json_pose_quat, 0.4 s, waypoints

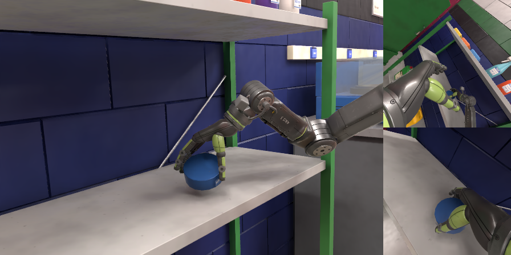R 586 -370 915, 21 10 -97, 81 -58 11, 95, tips 16 0 126, 21 115 119, 1 106 126, -15 105 121, -28 113 96. L 404 57 1138, 16 -99 6, -99 -16 3, 96, tips 15 12 123, 21 -106 124, 4 -106 125, -13 -107 122, -28 -104 102. Camera 853 382 1151, -30 -94 -15, -95 31 -5
{"right": {"position": [0.586, -0.370, 0.915], "rotation": [0.005, 0.882, 0.458, 0.114], "gripper": 0.095, "thumb": [0.016, 0.000, 0.126], "index": [0.021, 0.115, 0.119], "middle": [0.001, 0.106, 0.126], "ring": [-0.015, 0.105, 0.121], "little": [-0.028, 0.113, 0.096]}, "left": {"position": [0.404, 0.057, 1.138], "rotation": [0.479, 0.529, -0.438, 0.547], "gripper": 0.096, "thumb": [0.015, 0.012, 0.123], "index": [0.021, -0.106, 0.124], "middle": [0.004, -0.106, 0.125], "ring": [-0.013, -0.107, 0.122], "little": [-0.028, -0.104, 0.102]}}

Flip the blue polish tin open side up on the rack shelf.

{"right": {"position": [0.619, -0.362, 0.922], "rotation": [0.107, 0.852, 0.507, -0.072], "gripper": 0.080, "thumb": [0.012, 0.025, 0.127], "index": [0.021, 0.115, 0.120], "middle": [0.002, 0.095, 0.128], "ring": [-0.012, 0.089, 0.122]}, "left": {"position": [0.403, 0.057, 1.139], "rotation": [0.479, 0.528, -0.438, 0.548]}}
